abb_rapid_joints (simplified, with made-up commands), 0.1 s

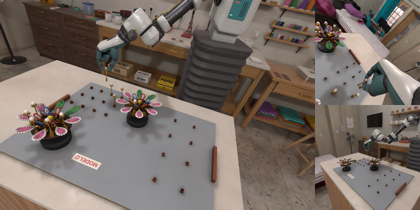R joints 10 43 97 3 -97 77, 413 -565 164, 3 -6 -100, 18 -98 7, 3, tips 15 34 125, 16 61 126, 6 44 71, -10 41 63, -21 40 57. Torso joints 459. Base. Camera 1015 -361 475, -80 5 -60, -7 98 16
MoveAbsJ [9.9,42.8,97.2,2.8,-97.1,77.0], v10, fine, tool0;
g_MoveTo 3.0;
Set_thumb [15.0,34.5,124.6];
Set_index [16.0,61.3,125.6];
Set_middle [6.2,43.7,71.4];
Set_ring [-10.1,41.0,63.1];
Set_little [-21.5,39.9,57.5];
Set_torso [458.6];
Set_base [0.0,0.0,0.0];

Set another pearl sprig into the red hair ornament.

MoveAbsJ [14.6,37.8,97.5,-2.3,-101.2,73.4], v300, fine, tool0;
g_MoveTo 0.5;
Set_thumb [15.7,37.5,124.2];
Set_index [16.3,58.5,124.9];
Set_middle [6.2,43.6,71.2];
Set_ring [-10.1,41.1,62.9];
Set_little [-21.1,39.9,57.5];
Set_base [0.0,0.1,0.0];
